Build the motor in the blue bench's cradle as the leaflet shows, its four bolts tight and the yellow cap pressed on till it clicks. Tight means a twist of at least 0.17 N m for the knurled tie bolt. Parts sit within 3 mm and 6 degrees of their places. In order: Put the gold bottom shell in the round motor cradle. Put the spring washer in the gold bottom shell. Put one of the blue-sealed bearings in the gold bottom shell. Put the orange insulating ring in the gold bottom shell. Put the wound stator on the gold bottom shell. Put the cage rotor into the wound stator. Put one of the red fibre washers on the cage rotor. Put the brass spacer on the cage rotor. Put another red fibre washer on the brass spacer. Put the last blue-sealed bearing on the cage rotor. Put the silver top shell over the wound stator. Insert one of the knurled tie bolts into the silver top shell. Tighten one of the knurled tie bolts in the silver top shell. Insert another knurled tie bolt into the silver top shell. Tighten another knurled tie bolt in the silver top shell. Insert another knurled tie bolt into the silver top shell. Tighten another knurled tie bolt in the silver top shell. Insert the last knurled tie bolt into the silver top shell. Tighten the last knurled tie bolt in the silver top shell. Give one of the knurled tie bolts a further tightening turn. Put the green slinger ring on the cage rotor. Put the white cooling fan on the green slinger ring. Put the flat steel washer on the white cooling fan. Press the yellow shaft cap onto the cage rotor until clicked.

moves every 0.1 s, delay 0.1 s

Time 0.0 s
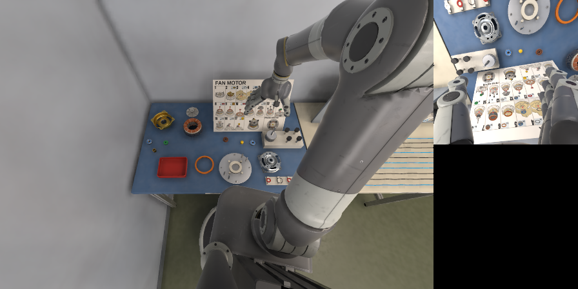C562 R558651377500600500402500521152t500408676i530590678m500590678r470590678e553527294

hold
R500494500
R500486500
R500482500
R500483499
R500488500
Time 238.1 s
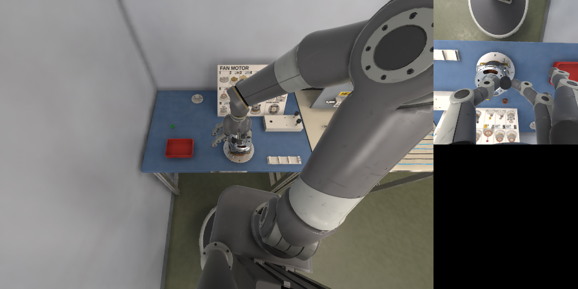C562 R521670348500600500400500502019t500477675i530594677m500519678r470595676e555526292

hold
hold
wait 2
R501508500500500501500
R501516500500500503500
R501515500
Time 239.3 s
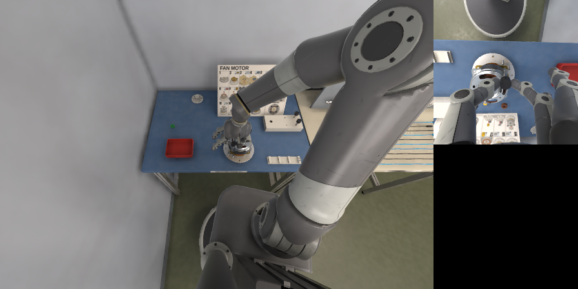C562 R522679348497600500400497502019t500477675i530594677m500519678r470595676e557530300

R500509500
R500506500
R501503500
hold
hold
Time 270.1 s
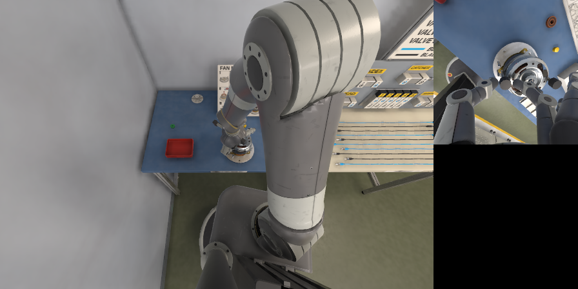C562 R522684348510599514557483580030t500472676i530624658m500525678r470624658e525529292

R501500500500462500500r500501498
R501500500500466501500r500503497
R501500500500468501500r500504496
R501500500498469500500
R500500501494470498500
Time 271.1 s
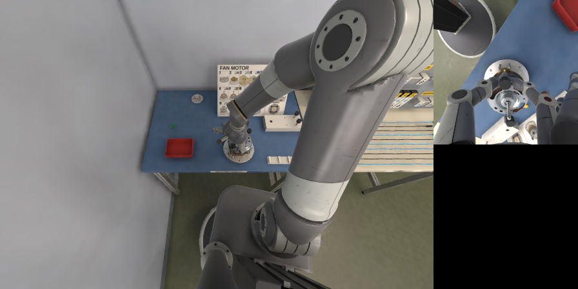C562 R521684348501600500435501576029t500472676i530624657m500525678r470622660e547531303

R497501499496446494500
R500500497500444498500
R502499497501444500500
R500500498500444500500
R500500499500444500500
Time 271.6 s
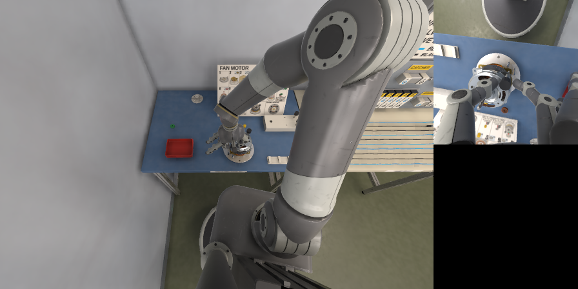C562 R521684348514599501401514494029t500472676i530624657m500525678r470622660e547533306

R501500499500446500500
R502499498501447500500
R502500499501448500500
R502500499500451500500
R502500500500458500500
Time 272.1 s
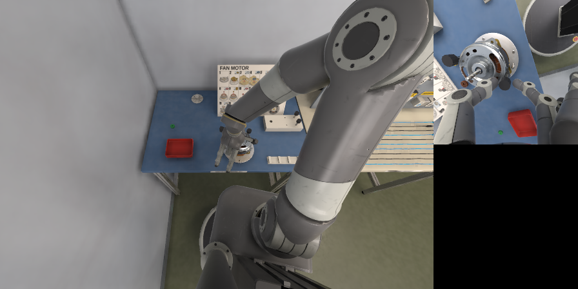C562 R521684347506599513457514411029t500472676i530624657m500525678r470622660e553531302

R501500500500476501500
hold
R500500500500500500500
hold
Rt500505500m500495500r500503497
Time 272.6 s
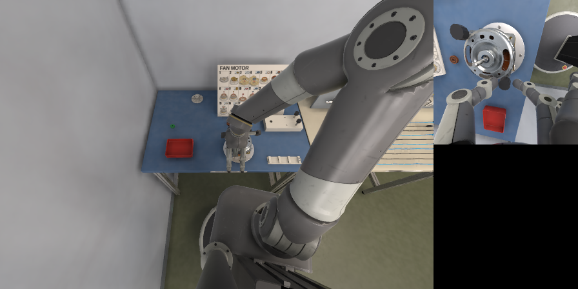C562 R522684347499599514505514401029t500472676i530624657m500525678r470622660e559531301

hold
hold
R500500500500501500500t500501500i500499501m500497499r500503497
Rt500503498i500494505m500494497r500499500
R500500500500501500500i500493506r500496503
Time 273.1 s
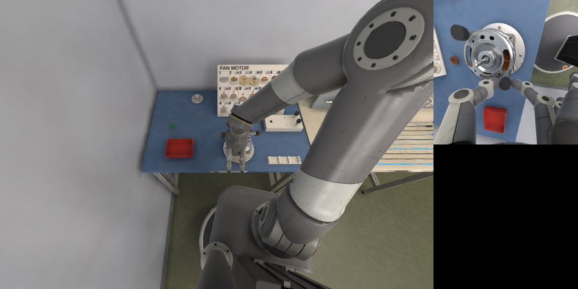C562 R522684347499599514504514401023t500475676i530624657m500521678r470620661e559531301

R500500500500502500500t500506498i500492506m500493498r500495504
Ri500492506r500497502
R500499500500505500500i500492506r500499501
R499500500500523500500t500505499i500492505
R498500500500540500500i500492505r500501499
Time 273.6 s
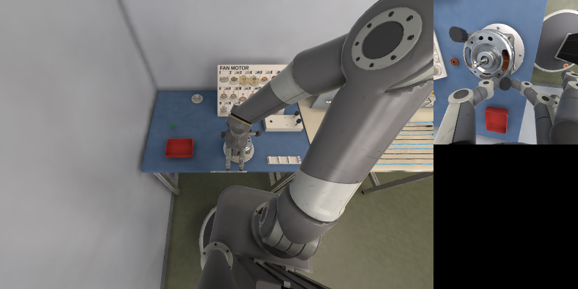C562 R522684347500599514499514401021t500476675i530613666m500520678r470610669e558531302

R498500500500549500500i500492505
R498500501500552500500i500492504
R498500501500554500500e488503508
R499500502500555500500
R499500502500556500500
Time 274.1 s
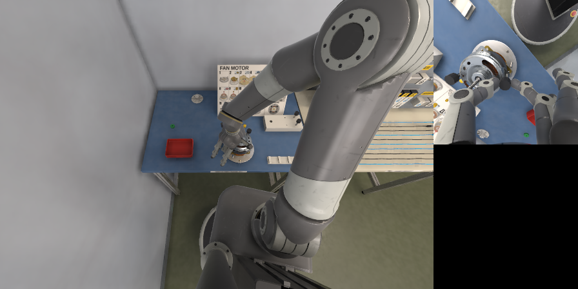C562 R521684347511599509421514440021t500476676i530601673m500520678r470607671e549532304

R500500502499556500500
R500500502499556500500
R501500502500556500500
R502500501504553505500
R503499500509551511500
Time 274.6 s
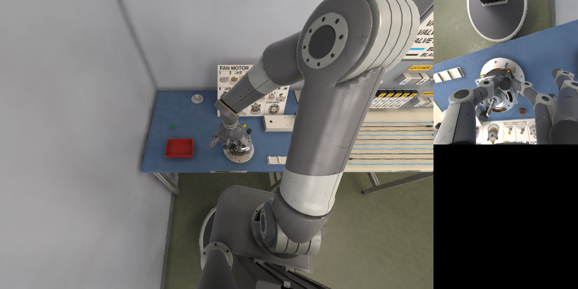C562 R521684348513599495406514531021t500476676i530600673m500520678r470606671e545534307

R503499499513544512500
R502499498513537509500
R501499498513533507500
R500500498509531504500
R499500499504529501500
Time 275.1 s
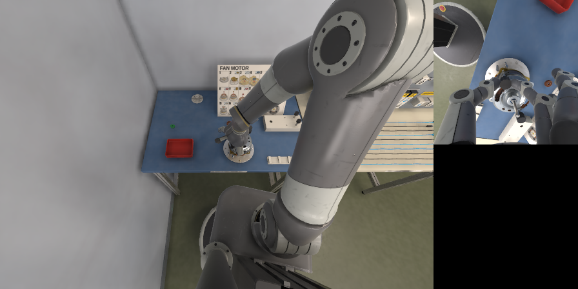C562 R522684348496599513469487594020t500477675i530600673m500520678r470606671e544528297

R499500500501529500500
R499500500500529500500
R499500501500533499500
R500500501500538499500
R499500501500543499500
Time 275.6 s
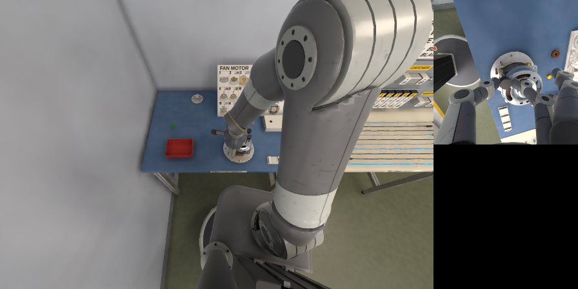C562 R521684348504599516527484595020t500477675i530600673m500520678r470606671e531528294

R500500501500549500500
R500500501500554500500
R500500501500556499500
R500501501500556499500
R501501501500556499500e485509508
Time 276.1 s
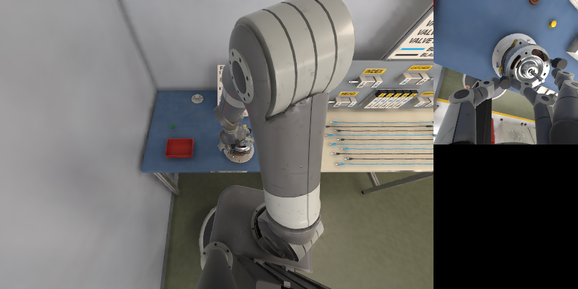C562 R522684348515599506593484533020t500476675i530600673m500520678r470606671e518531293

R502500501500553502500
R503501500504543510500
R504501499508534515500
R504501497510534516500
R502501497510542512500
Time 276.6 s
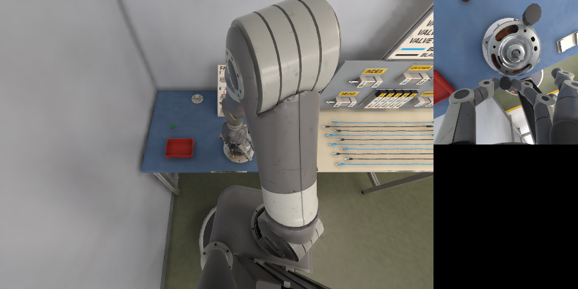C562 R522684348503600500585497447020t500476676i530600673m500520678r470606671e520531296

R501500498508543508500
R500500498504526504500
hold
hold
hold
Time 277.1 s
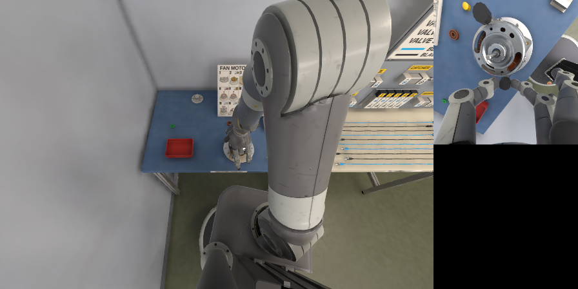C562 R522684347493599512544514411020t500475676i530600673m500519678r470606671e525529293

R500500500500495499500t500502499m500498499r500502499
R500500501497476497500t500499500m500501500r500501500
R500500502493458494500t500498500m500502500
R499500502490456489500t500497500m500503500
R498499502489462484500
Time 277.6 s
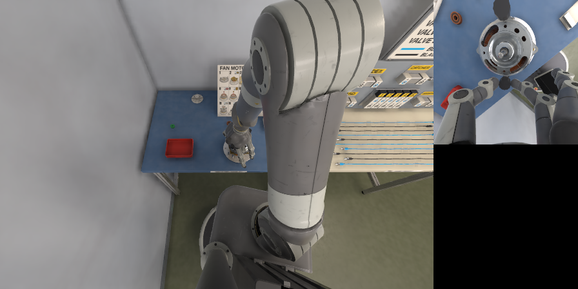C562 R522684348494600508565510425023t500474676i530600673m500520678r470607671e525530295

R497499501491463483500
R498500501496454489500t500501500i500509495m500502500r500507495
R500500500500446496500t500501500i500514492m500502500
R501500498500444500500i500515491r500513490
R500499498500443500500i500512491r500511492
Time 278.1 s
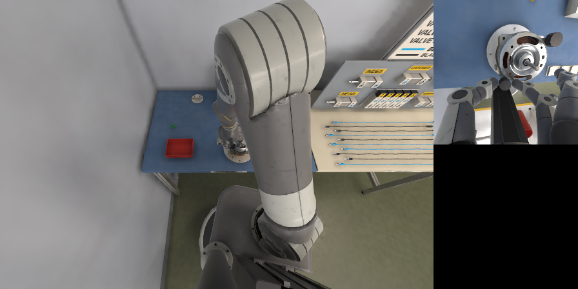C562 R522684348517599501598483510028t500472676i530607669m500524678r470608670e516532294

R500500499500443500500i500510493
R501500499500445500500i500508494r500505496
R501499499500452501500i500505496m500501500r500505495
R501499500500459501500r500506495
R501500500500462500500i500504497r500507494
